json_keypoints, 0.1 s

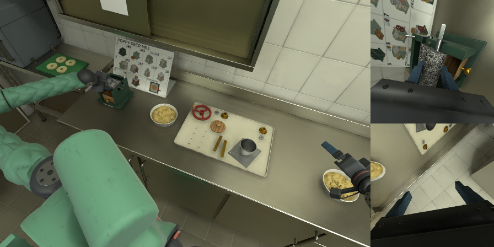R 603 -491 415, 80 34 -50, -6 87 49, 110. L 650 661 138, 67 10 -74, -73 -11 -67, 43. Base. Camera 35 -197 999, 55 28 -79, 51 -86 5
{"right": {"points": [507.5, -531.2, 475.0, 607.3, -547.2, 383.3, 599.1, -434.1, 446.8]}, "left": {"points": [570.2, 648.8, 226.5, 627.1, 657.3, 116.5, 673.3, 664.0, 159.1]}, "base": [0.0, 0.0, 0.000]}

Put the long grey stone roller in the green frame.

{"right": {"points": [507.8, -531.5, 474.9, 607.5, -547.4, 383.1, 599.4, -434.3, 446.8]}, "left": {"points": [569.6, 648.9, 211.6, 630.2, 658.0, 105.1, 669.1, 663.7, 141.0]}}
